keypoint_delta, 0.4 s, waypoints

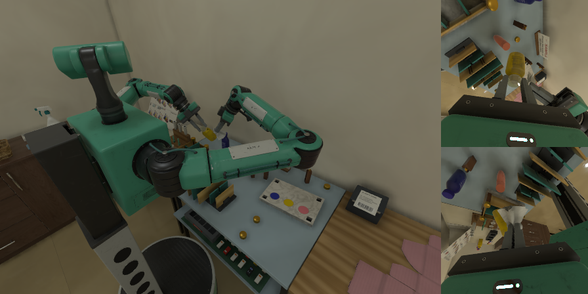R -42 478 857, -54 84 11, -12 5 -99, 3. L -122 480 892, 59 79 -17, 81 -56 18, 28. Base. Camera 772, -3 56 83, 100 6 0

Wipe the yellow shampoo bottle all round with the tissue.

R485505446502499510500500501 L499499499478517495524485505 B500500500
